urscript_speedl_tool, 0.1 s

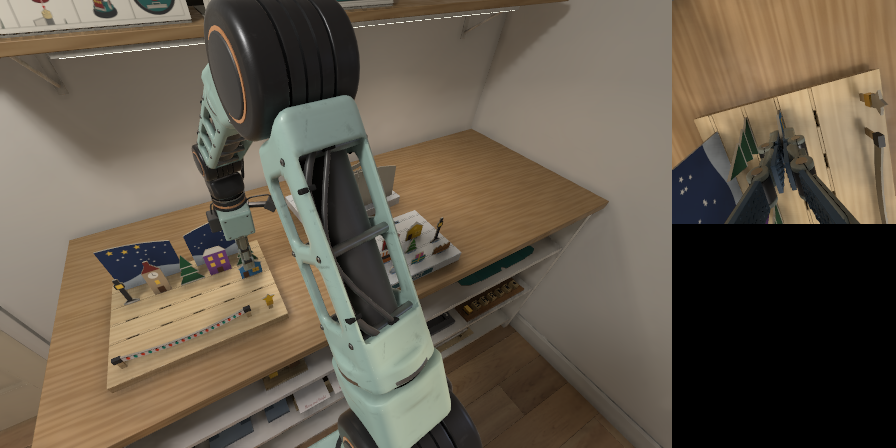R -212 559 473, -1 100 0, 44 0 -90, 2. Base. Head -27 43. Camera 636, 0 68 73, 100 0 0

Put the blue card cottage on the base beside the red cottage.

speedl(in_tool([0.000, -0.001, -0.085, 0.00, 0.00, 0.00]), a=5)
rq_move(255)
set_base([0.000, 0.000, 0.00])
set_head([0.00, 0.00])
